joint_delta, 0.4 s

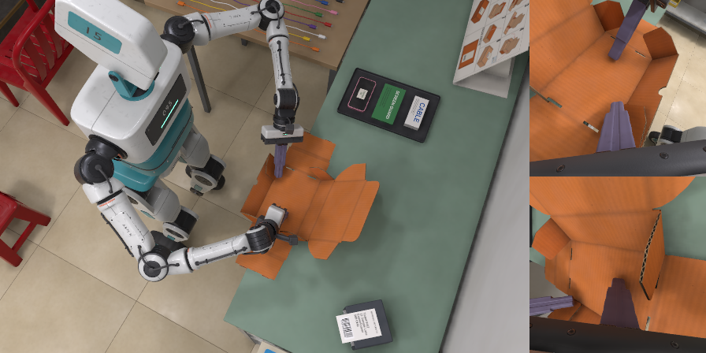R joints 54 30 -53 82 84 -76 39, 527 -54 877, 2 59 -81, -2 -81 -59, 0. L joints 70 52 -86 111 88 -45 6, 454 67 891, 17 -62 -76, -76 -57 30, 0. Torso joints 374. Base. Camera 738 -504 2422, -19 33 -93, 91 42 -4

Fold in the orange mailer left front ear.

R495495494491494503498500 L498506563424661449206500 B500500500
